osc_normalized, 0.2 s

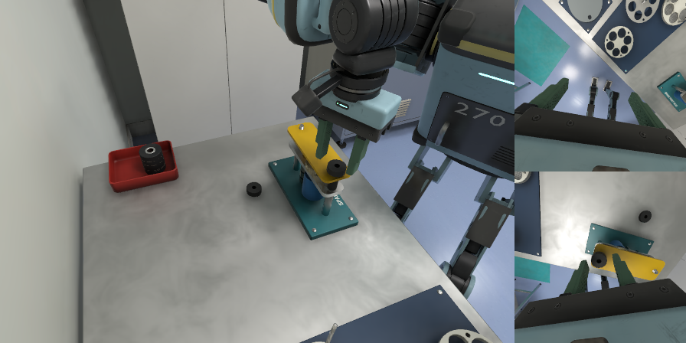R 469 -192 149, 0 0 -100, -3 -100 0, 44. L 483 130 216, 0 0 -100, 0 -100 0, 110. Base. Camera 837 -53 491, -55 -44 -71, -63 77 1

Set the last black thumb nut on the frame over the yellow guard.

[0.026, -0.100, 0.075, 0.000, 0.000, 0.198, 0.20, 0.000, 0.000, 0.000, 0.000, 0.000, 0.000, -1.00, 0.000, 0.000, 0.000]
